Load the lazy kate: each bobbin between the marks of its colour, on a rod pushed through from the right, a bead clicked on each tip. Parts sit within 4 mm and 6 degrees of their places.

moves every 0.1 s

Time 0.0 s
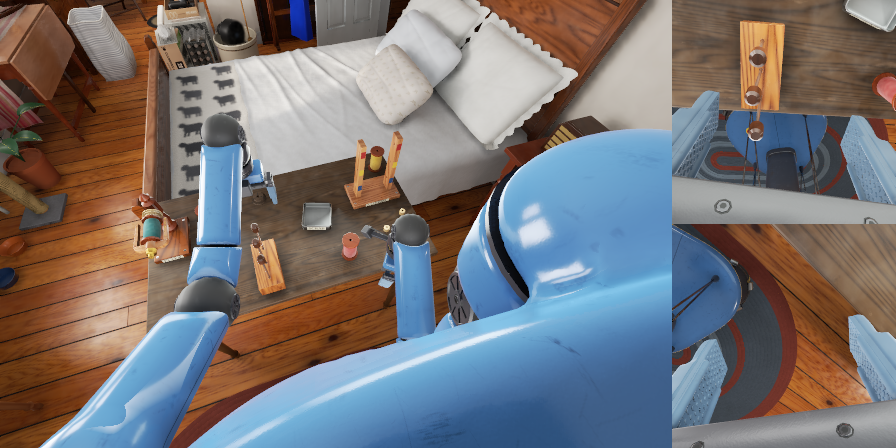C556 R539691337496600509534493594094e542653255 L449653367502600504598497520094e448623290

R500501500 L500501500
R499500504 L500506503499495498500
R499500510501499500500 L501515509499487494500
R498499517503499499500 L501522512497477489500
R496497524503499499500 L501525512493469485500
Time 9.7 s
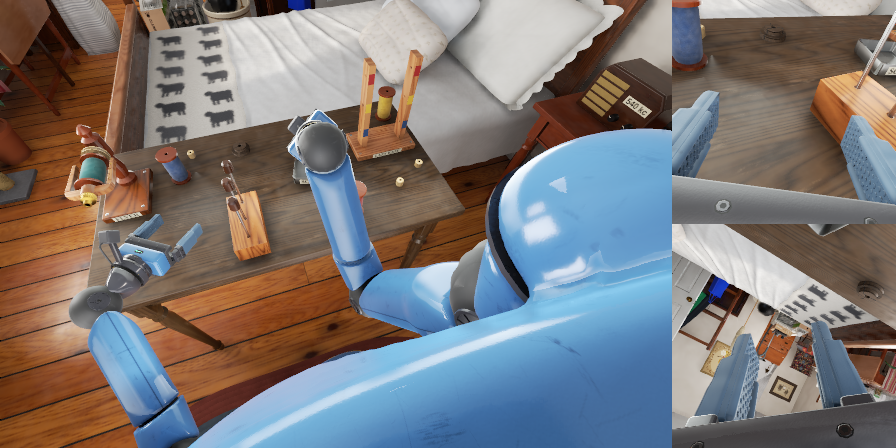C556 R483610384480554581444562445042e520647303 L409646347525526593596500474094e439654231

R471500478509473462500
R472501478510473462500
R473501477510473462500
R474501476510473462500
R474501475510473463500
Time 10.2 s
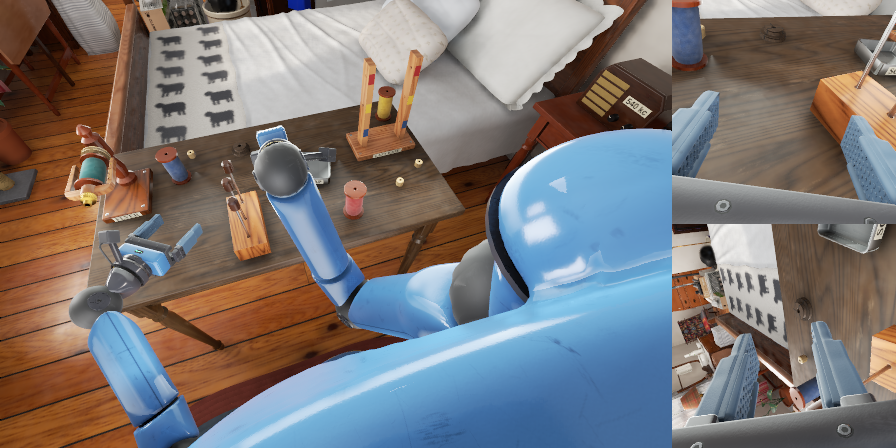C556 R468610371478555581530582452042e513647298 L409646347525526593596500474094e439654231

R474501475510473463500
R474502475511473463500
R475503474511472463500
R476503473511472463500
R477502473511473463500
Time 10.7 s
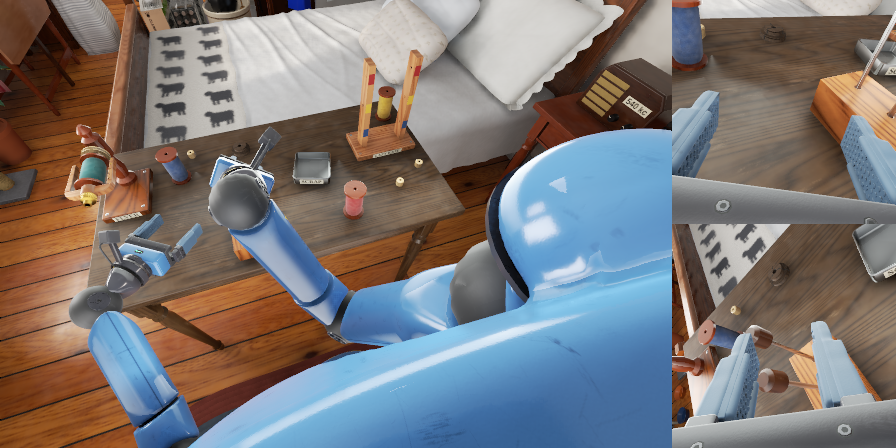C556 R453611357475555580591541500042e507646291 L409646347525526593596500474094e439654231

R478502473510474464500
R482502477508478470500
R488501483505484479500
R495501492502492489500
R499501498
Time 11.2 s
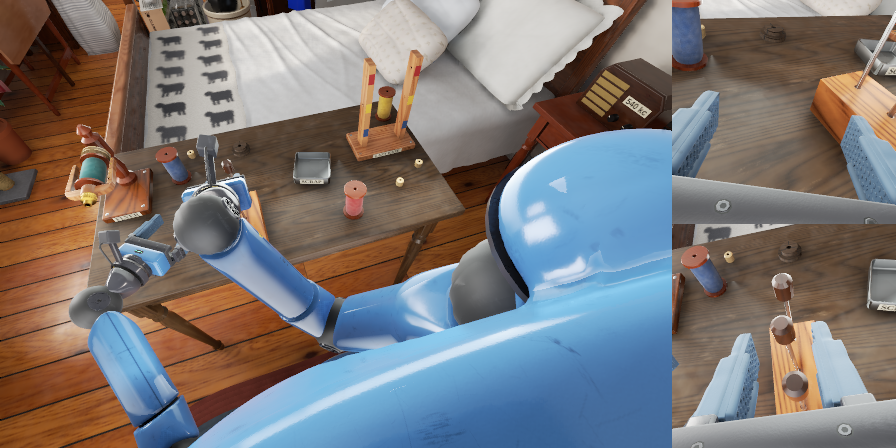C556 R447611348475557578595500530042e502645287 L409646347525526593596500474094e440654231

hold
hold
R497507506500500499500
R493513511
R494515513
R496514513
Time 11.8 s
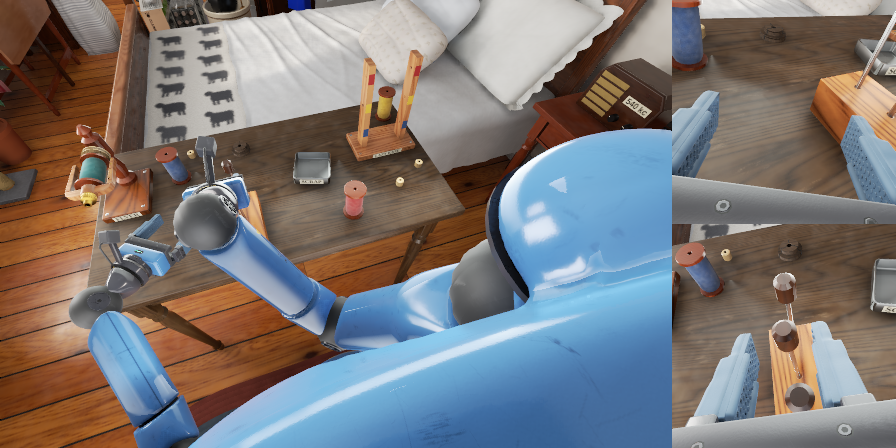C556 R444615352476558578595499530042e504646288 L409646347525526593596500474094e440654231

R496513512
R497511510
R497509507
R498507505
hold
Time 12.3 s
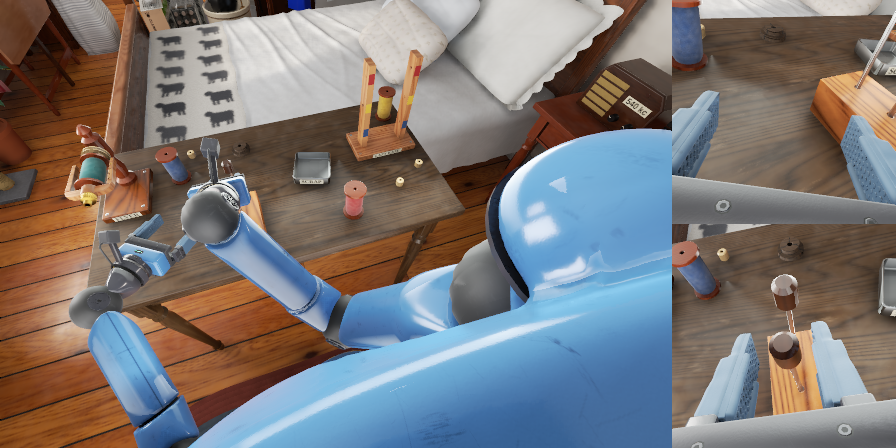C556 R443620356476558578595499530042e506646289 L409646347525526593596500474094e439654231

hold
R501501500500500500460
R500501500500500500460
R500501500500500500460
hold
hold
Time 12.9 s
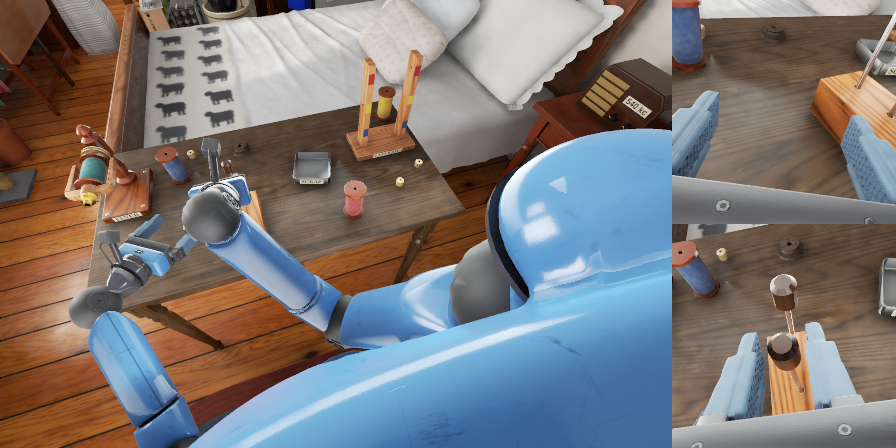C556 R443620357476558578595499530034e506646289 L409646347525526593596500474094e439654231

R500501499500500500474
hold
hold
R500501500
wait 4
R500492500 L500501498501505507496
R500483500 L500500497501511516500
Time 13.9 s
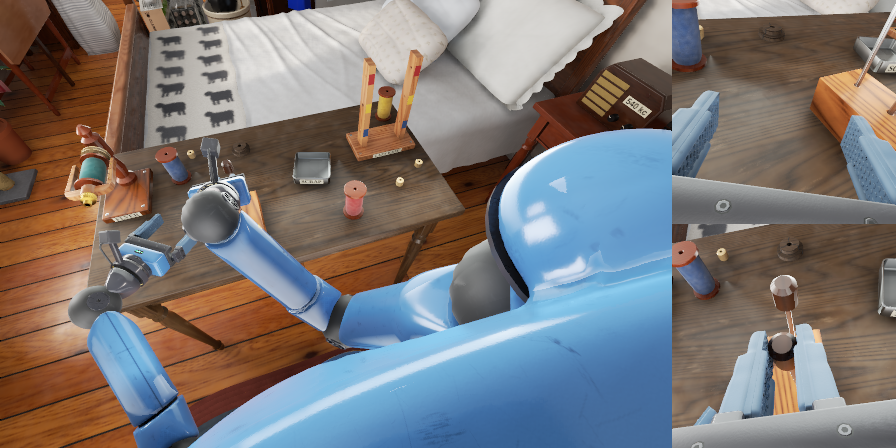C556 R443619357476558578595499530020e505646289 L409646347527527592595505471094e439654232

R500473500 L499500495502516524500
R499465501500501502500 L499501493503521531500
R496459505499506511500 L498501492504524534500
R493459509498511522500 L497502493504524534500
R493472513493517531500 L496503494504524533500
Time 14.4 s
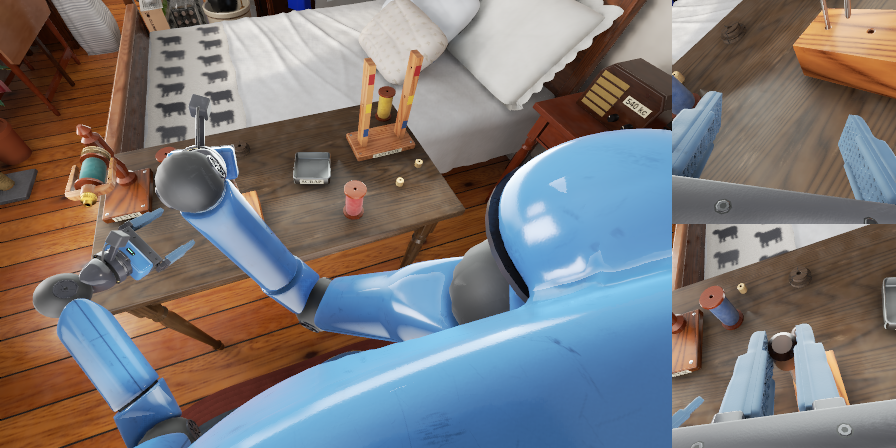C556 R441599359473555579596516522020e493638296 L408646344542541581560554441090e431652239

R495488515488521538500 L497504495504525533500
R498499514484523539500 L497505498503525532500
R500506512482523538500 L497506502503525532500
R501509511480524538500 L497507506503526532500
R501511510479524537500 L497508509503526531500
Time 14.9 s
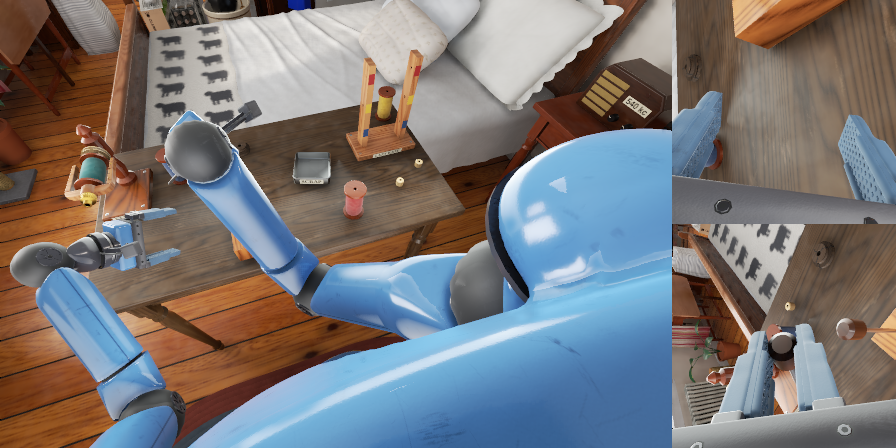C556 R440598366467556576559575470020e493635302 L406648343545564563486574435090e424647250

R501511509478523537500 L497508512503526531500
R502511508478523536500 L496508514502526531500
R503510507477524535500 L496507515501527531500
R504510506476524535500 L496507516501527530500
R504508505475523534500 L495506516501527529500
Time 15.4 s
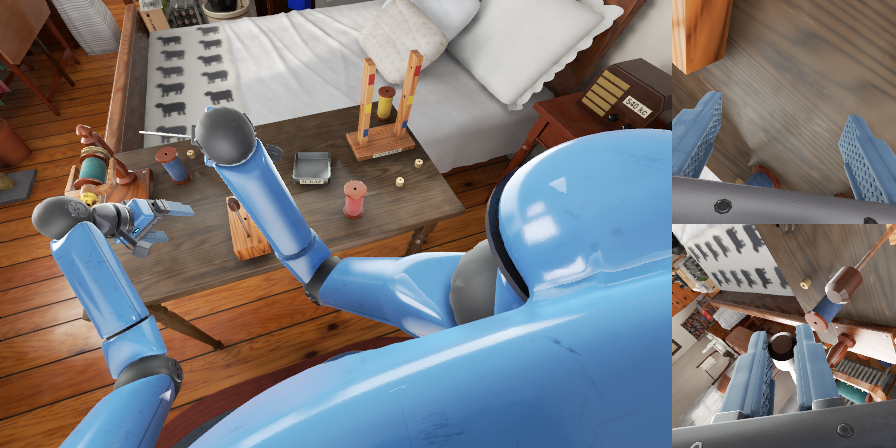C556 R441604371458562567481566427020e498637307 L404652351529584546420548463090e423640263

R505507504474523533500 L495505516500527529500
R506506502474524533500 L494503516499528530500
R506505501473524532500 L494501515498528529500
R506504501472523531500 L493499515497528528500
R506503500472523531500 L492498515496528528500
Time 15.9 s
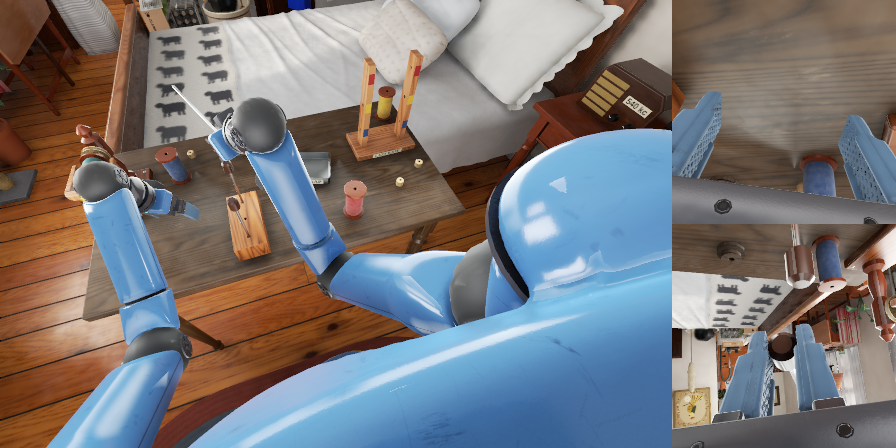C556 R444606372447563556426497433020e504638310 L400653360501593536401495514090e426635273

R506503499471523531500 L493497515496528529500
R506502499470523530500 L493496515496528528500
R506501500470523530500 L493495516495528528500
R506501500470522530500 L493494517494528528500
R505502499469522529500 L493493517494528528500
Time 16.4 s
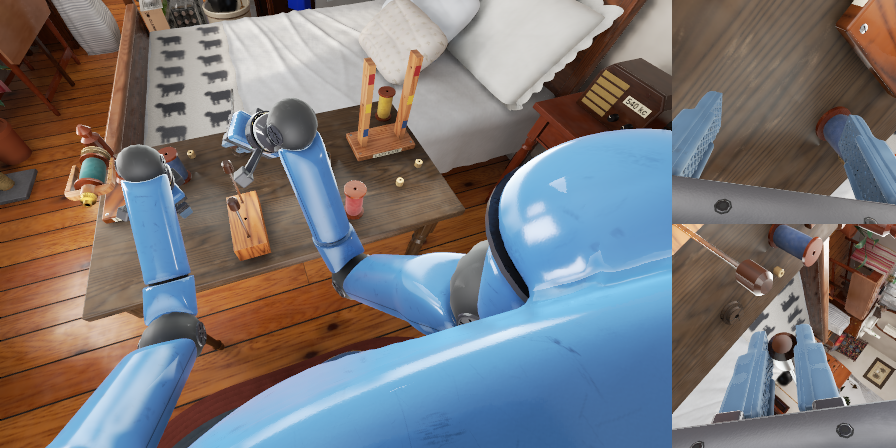C556 R447607372435558549428433483020e512642311 L396651368472589535432456559090e432632278

R504501500469522529500 L493492517494528529500
R504501500469521529500 L494492517493528529500
R504501500469521530500 L494492517493527528500
R504501501469521530500 L495492518493527528500
R504502501468520529500 L495492519492527529500
